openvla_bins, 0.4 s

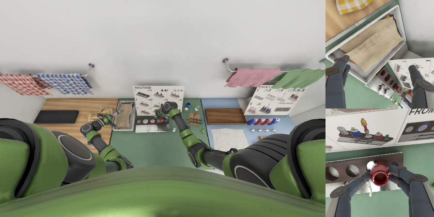R -12 91 956, 1 46 89, 100 0 -1, 39, tips 0 -28 145, 12 28 147, -12 28 147. L -368 79 895, 32 -3 95, 53 -82 -21, 126, tips 0 75 145, 12 -74 147, -12 -74 147. Base. Head 0 63. Camera 959, 0 -46 -89

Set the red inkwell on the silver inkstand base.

120 130 132 128 128 128 49 128 128 128 128 128 128 128 128 128 128 128 128 128 128 128 255 128 128 128 128 128 128 128 128 128 128 128 128 128 128
